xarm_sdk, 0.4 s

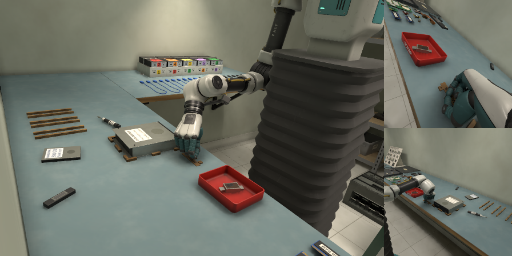R 426 -152 803, 0 22 -98, 87 48 11, 0, tips 18 38 106, 19 53 108, 6 43 69, -10 41 61, -21 40 55. Base. Camera 968 363 1226, -65 -65 -40, -73 67 9
arm.set_servo_cartesian([425.9, -151.6, 803.2, 173.8, -11.1, 120.1])
arm.set_gripper_position(0)
arm.move_thumb(17.7, 38.3, 105.9)
arm.move_index(19.0, 52.8, 107.7)
arm.move_middle(6.3, 43.5, 68.8)
arm.move_ring(-9.6, 41.0, 61.1)
arm.move_little(-21.3, 39.8, 55.2)
base.move(0.0, 0.0, 0.0)

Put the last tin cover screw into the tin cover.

arm.set_servo_cartesian([425.9, -151.5, 803.2, 173.8, -11.1, 120.1])
arm.move_thumb(17.4, 40.6, 104.9)
arm.move_index(18.8, 51.3, 106.8)
arm.move_middle(6.2, 43.5, 68.6)
arm.move_ring(-9.7, 41.1, 61.4)
arm.move_little(-20.3, 38.5, 55.6)
